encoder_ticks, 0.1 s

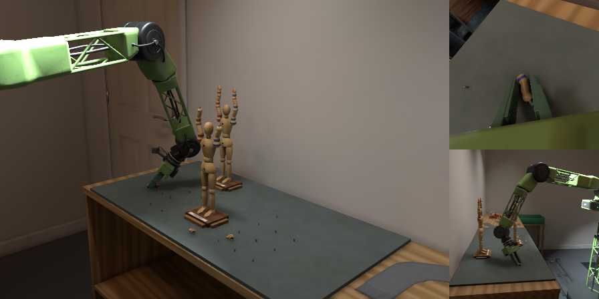R joints -16 79 74 42 57 -153, 842 371 857, -46 45 -77, 70 72 0, 23. Torso joints 973. Base. Camera -25 -1043 1487, 64 72 -28, 75 -67 1
1861,2951,2894,2526,2695,312,23,973,0,0,2048

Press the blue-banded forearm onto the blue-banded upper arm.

1861,2951,2895,2527,2693,311,23,973,0,0,2048
